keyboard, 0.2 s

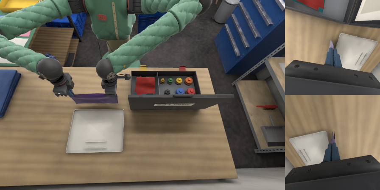R -359 680 312, 0 100 -9, -2 9 100, 2. L -128 682 318, 1 100 -9, 2 -9 -100, 2. Base. Camera 825, 4 91 42, 100 -4 0

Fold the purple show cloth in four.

R> f8 w6 k2 x2 L> f8 w6 k2 x2
